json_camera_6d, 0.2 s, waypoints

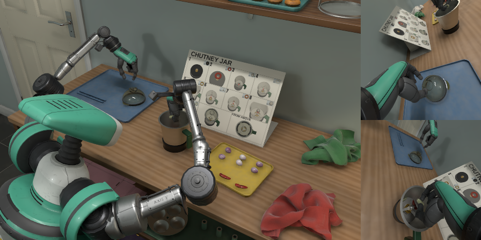R -25 -5 1295, 1 81 59, -25 -57 78, 1, tips 17 35 106, 18 57 108, 6 45 62, -10 43 56, -22 42 51. L -233 -195 1554, -1 82 58, -98 -13 17, 16, tips 15 -25 124, 15 -68 125, 6 -44 74, -10 -40 66, -21 -39 60. Base. Camera 878, 0 -81 -58
{"right": {"position": [-0.025, -0.005, 1.295], "rotation": [-0.967, 0.158, -0.199, -0.254, -0.567, 0.784], "gripper": 0.001, "thumb": [0.017, 0.035, 0.106], "index": [0.018, 0.057, 0.108], "middle": [0.006, 0.045, 0.062], "ring": [-0.010, 0.043, 0.056], "little": [-0.022, 0.042, 0.051]}, "left": {"position": [-0.233, -0.195, 1.554], "rotation": [-0.221, 0.560, -0.799, -0.975, -0.135, 0.175], "gripper": 0.016, "thumb": [0.015, -0.025, 0.124], "index": [0.015, -0.068, 0.125], "middle": [0.006, -0.044, 0.074], "ring": [-0.010, -0.040, 0.066], "little": [-0.021, -0.039, 0.060]}, "base": [0.000, 0.000, 0.000]}

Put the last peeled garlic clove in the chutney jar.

{"right": {"position": [-0.025, 0.017, 1.311], "rotation": [-0.967, 0.158, -0.200, -0.254, -0.566, 0.784], "gripper": 0.000, "thumb": [0.017, 0.036, 0.106], "index": [0.018, 0.055, 0.107], "middle": [0.006, 0.045, 0.062], "ring": [-0.010, 0.044, 0.056], "little": [-0.022, 0.042, 0.051]}, "left": {"position": [-0.233, -0.194, 1.554], "rotation": [-0.220, 0.560, -0.799, -0.975, -0.135, 0.174], "gripper": 0.016, "thumb": [0.015, -0.025, 0.124], "index": [0.015, -0.068, 0.125], "middle": [0.006, -0.044, 0.074], "ring": [-0.010, -0.040, 0.066], "little": [-0.021, -0.039, 0.060]}, "base": [0.000, 0.000, 0.000]}
